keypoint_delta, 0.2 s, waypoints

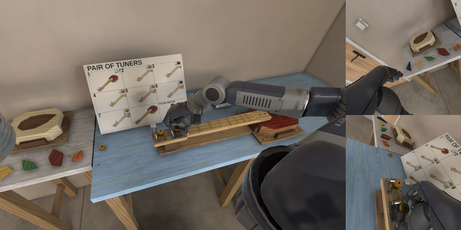R 15 471 418, 1 100 1, -92 0 39, 8, tips 19 30 106, 19 62 108, 6 45 63, -10 42 56, -22 41 51. L -537 303 43, 0 100 0, 53 0 -85, 96, tips 15 12 123, 21 -106 124, 4 -106 125, -13 -107 122, -28 -104 102. Base. Camera 1370, 0 68 73, 100 0 0

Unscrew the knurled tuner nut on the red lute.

R500500501490499518504499483t498504498i501492496m500499501r500500500l500500500 L501500500499499501499499501 B500499500
